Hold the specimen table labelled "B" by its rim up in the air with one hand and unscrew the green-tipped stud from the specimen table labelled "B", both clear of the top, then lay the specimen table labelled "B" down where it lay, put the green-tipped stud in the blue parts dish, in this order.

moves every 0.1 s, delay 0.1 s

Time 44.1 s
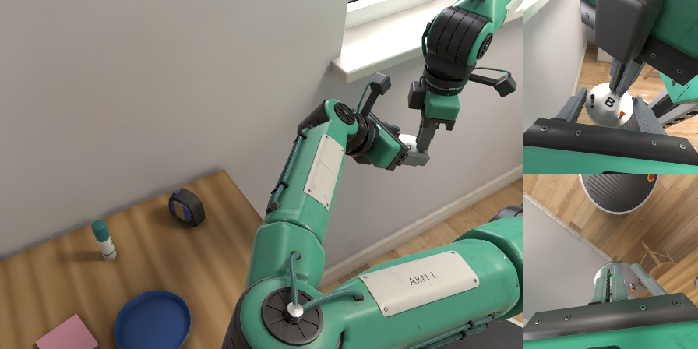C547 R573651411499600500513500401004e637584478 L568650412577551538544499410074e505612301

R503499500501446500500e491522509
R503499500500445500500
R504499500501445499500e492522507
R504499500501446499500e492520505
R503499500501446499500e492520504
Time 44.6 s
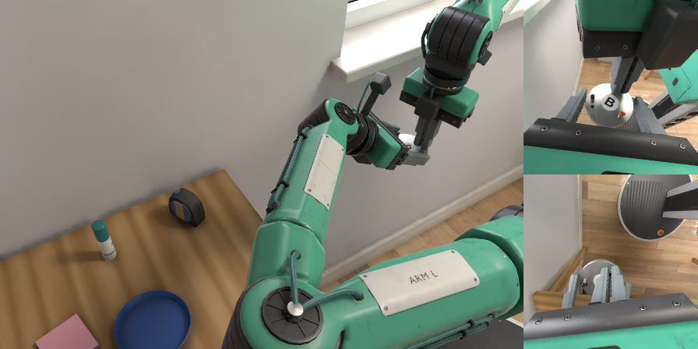C547 R573651411499600499585500447004e633595482 L568650412577551538544500410074e505612301

R503499500501445500500
R503499500501445500500e492520503
R503499500501446500500
R503499500501445500500
R503499500501445500500e494517501
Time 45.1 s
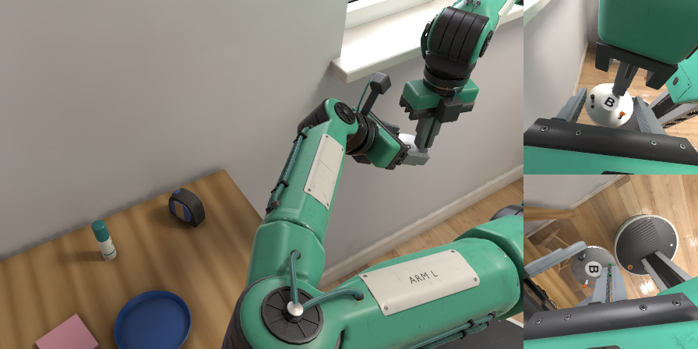C547 R573651411500600499586501551004e629606484 L568650412577551538544500410074e505612301

R502499500501446500500
R502499500501451500500
R502498500501465500500
R502498500500480500500e498503499
R502498499500491500500
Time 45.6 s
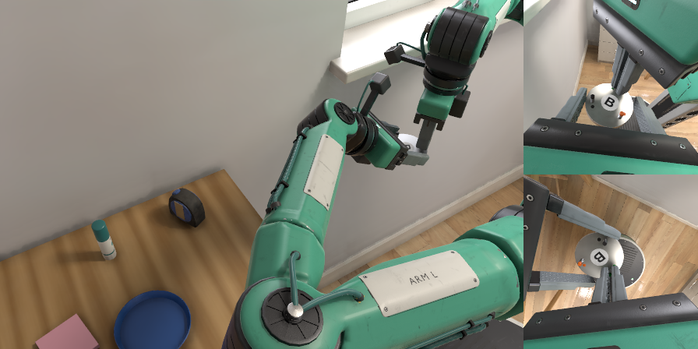C547 R573651411500600500540500592004e627612485 L568650411577551538544500410074e505612300

hold
hold
hold
R502498500500500500512
hold
hold
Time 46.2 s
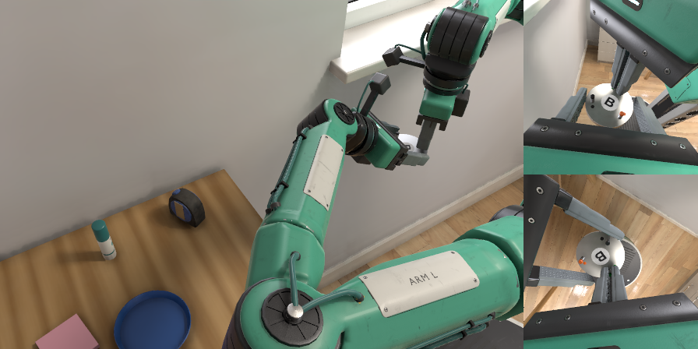C547 R573650411500600500538500593016e627611485 L568651411577551538544500410074e505612300

hold
R502500499500508500500
R502500500500523500500
R501499500500538500500
R501499500500547500500e504485498
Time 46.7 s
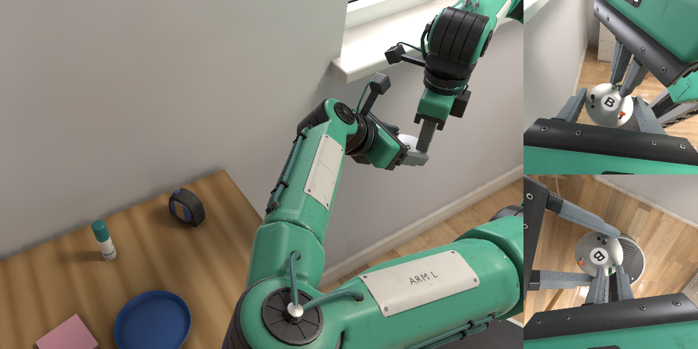C547 R573650411500600500563500577016e628609485 L568651411577551538544500410074e505612300

R502499500500551500500
R502499500500552500500
R502499500500552500500e505483497
R501499500500552500500
R501499500500552500500
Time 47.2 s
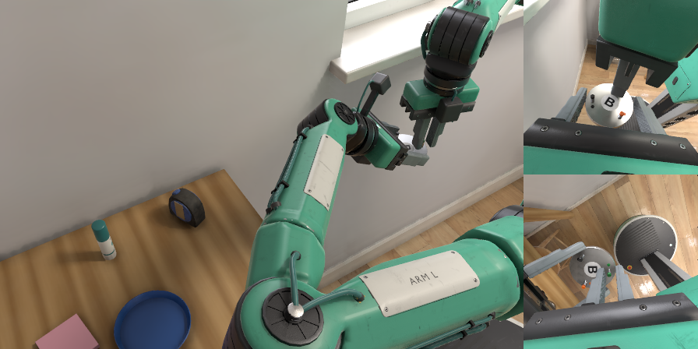C547 R573650411500600500600500505016e631600483 L568651411577551538544500410074e505612300

R501499500500553500500e506482496
R501499500500553500500
R502499499500552500500e507480494
R502500499499551500500
R502499500500552501500e507480493
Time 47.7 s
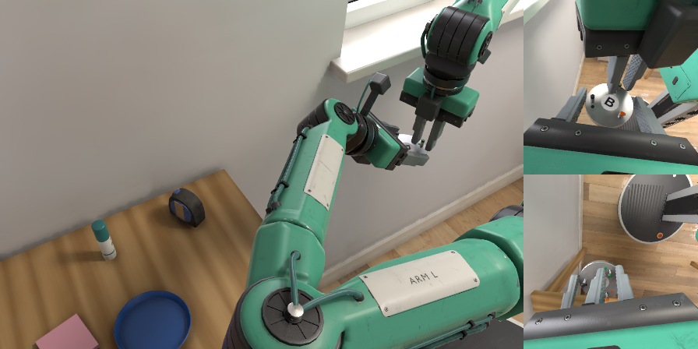C547 R573650411500600500562500421016e634590481 L568651411577551538544500410074e505612300

R501499500500553500500
R501499500500553500500e507478489
R501500500499553500500
R502499500500552501500e508477487
R502499500500552500500
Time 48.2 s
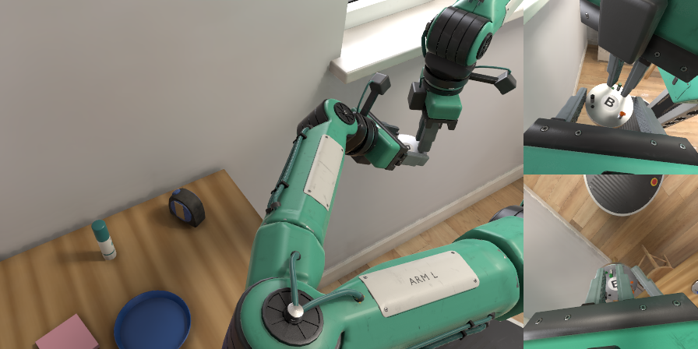C547 R573651411500600500472500404016e639579475 L568651411577551538544500410074e505612300

R502499499500552500500e507477484
R501499500499553500500
R501499500500552501500e508476481
R501499500500551501500
R502499499500553500500e507477476
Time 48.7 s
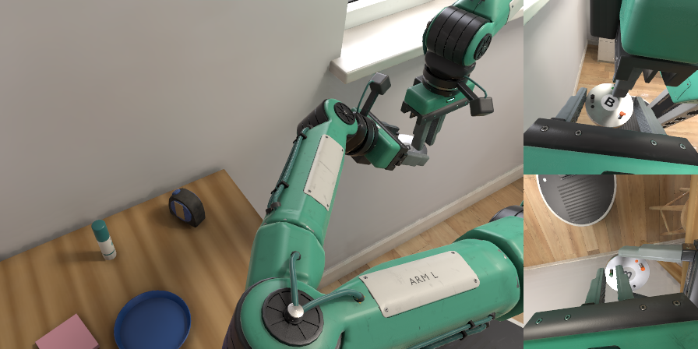C547 R573651412500600500406500466016e643566466 L568651411577551538544500410074e505612301

R502499500499550500500
R501499500500545501500e506482477
R501499500500533501500
R502499500500517500500
R502499500
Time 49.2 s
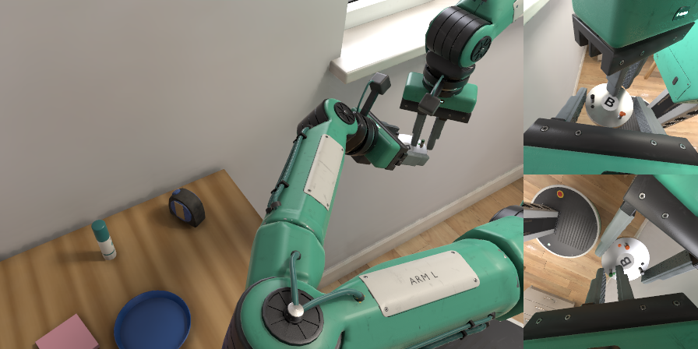C547 R573651411500600500409500540016e646558456 L568651411577551538544500410074e505612301

hold
hold
R501499499500500500483
hold
R502499500
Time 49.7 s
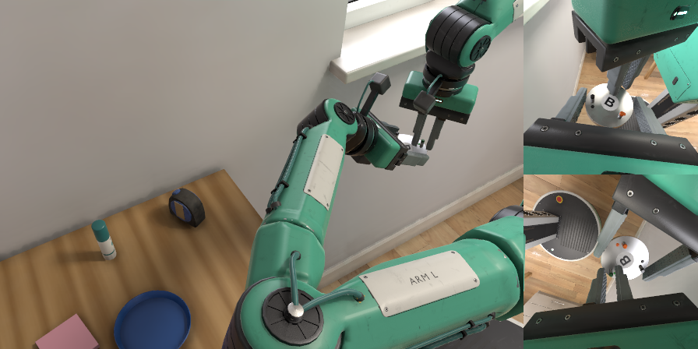C547 R573651411500600500409500542005e646558456 L568651411577552538544500410074e505612301

hold
R502499500500493501500
R502499500500478500500e496508510
R502499500500463500500
R502499499500453500500
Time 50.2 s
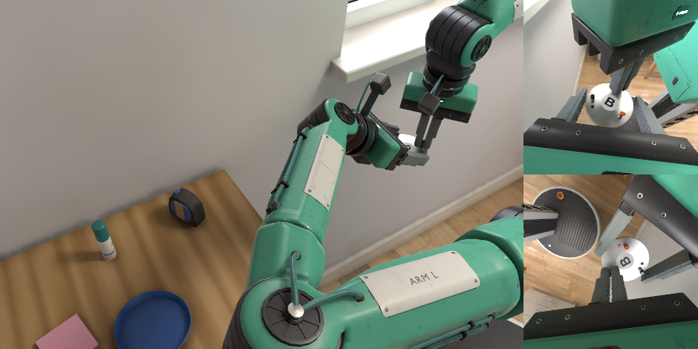C547 R573650412500600500401500515004e645561460 L568650411577551538544500410074e505612301

R502500500500448500500e490525525
R502499500500446500500
R502499499500445500500e490525521
R502499499501446500500
R503499499501446499500
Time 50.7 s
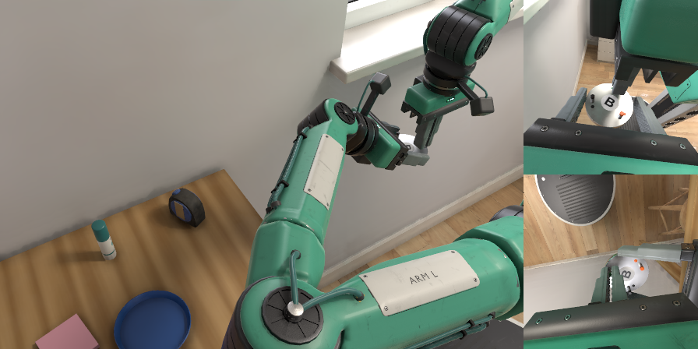C547 R573651412499600500425499434004e640574472 L568650411577551537544499410074e505612301

R503499499500446499500e490526516
R503499500500446499500
R503499499500446500500e491525512
R503499499501445500500
R503499499501446499500e491523508
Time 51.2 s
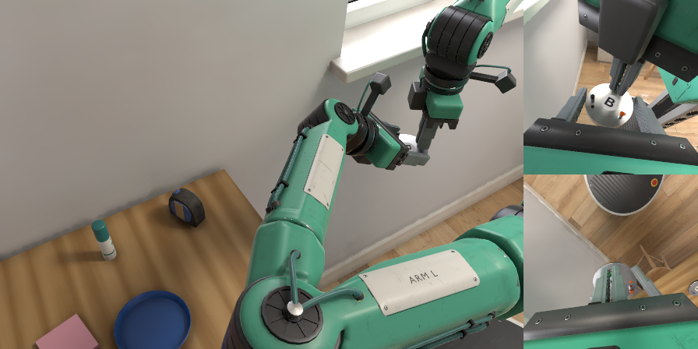C547 R573651411499600500513500401004e636587480 L568651411577551538544499410074e505612301

R503499500501445499500
R503499500501445499500e492521506
R503499500501446499500
R503499500501446499500e492520504
R503499499500446500500
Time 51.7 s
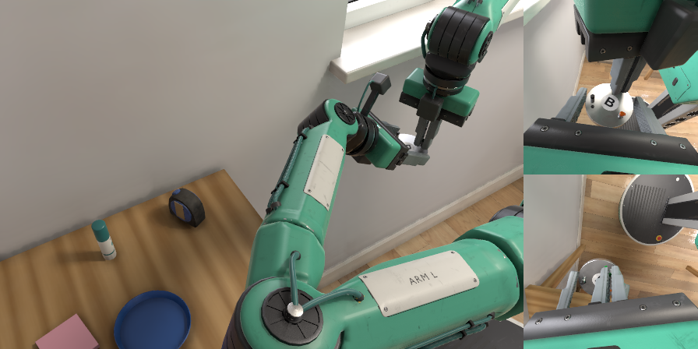C547 R573651411500600500590500456004e632598483 L568650412577551538544500410074e505612301

R503499499500445500500e493518503
R503499500501445500500
R502499500501446500500
R502499500501445500500e494516501
R502499500501445500500
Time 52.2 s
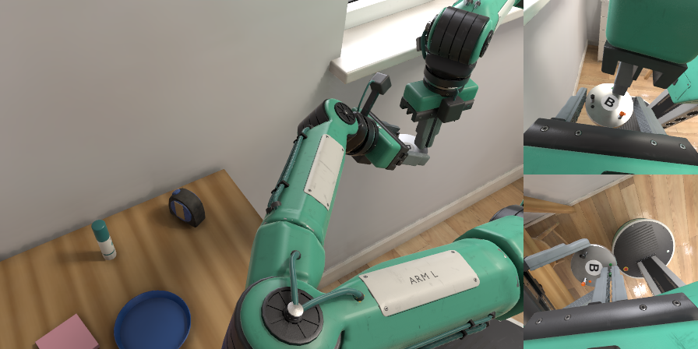C547 R573651411500600499581500559004e629607484 L568651412577551538544500410074e505612300

R503499499501452500500
R503499499500466500500e497506499
R502498499500479500500e501497500
R502498500500491500500
hold
